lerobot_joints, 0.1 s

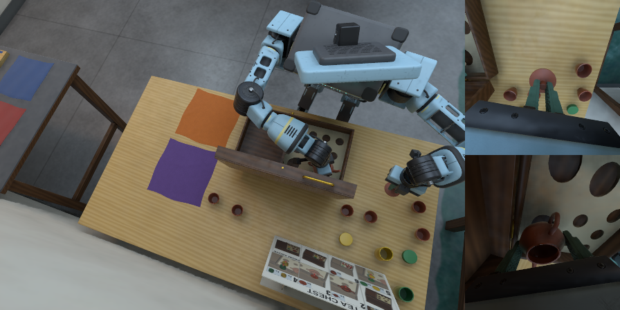R joints 136 -1 -101 86 -65 70 130, 430 123 72, -17 20 -97, -76 -65 0, 80. L joints 106 72 -50 121 97 -113 45, 414 372 147, 1 0 -100, 5 100 0, 13. Torso joints 316. Base. Camera 865 98 1222, -26 -27 -93, -49 86 -11
{"right_j1.pos": 135.6, "right_j2.pos": -0.8, "right_j3.pos": -100.5, "right_j4.pos": 85.6, "right_j5.pos": -65.0, "right_j6.pos": 70.4, "right_j7.pos": 130.4, "right_grip.pos": 72, "left_j1.pos": 105.6, "left_j2.pos": 72.1, "left_j3.pos": -49.7, "left_j4.pos": 120.8, "left_j5.pos": 97.2, "left_j6.pos": -112.8, "left_j7.pos": 45.2, "left_grip.pos": 12, "t1.pos": 316.3, "forward.pos": 0.0, "left.pos": 0.0, "turn_left.pos": 0.0}

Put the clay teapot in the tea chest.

{"right_j1.pos": 135.4, "right_j2.pos": -0.8, "right_j3.pos": -100.7, "right_j4.pos": 85.7, "right_j5.pos": -65.2, "right_j6.pos": 70.2, "right_j7.pos": 130.4, "right_grip.pos": 70, "left_j1.pos": 105.6, "left_j2.pos": 72.1, "left_j3.pos": -49.6, "left_j4.pos": 120.8, "left_j5.pos": 97.2, "left_j6.pos": -112.8, "left_j7.pos": 45.2, "left_grip.pos": 9, "t1.pos": 316.3, "forward.pos": 0.0, "left.pos": -0.1, "turn_left.pos": 0.0}
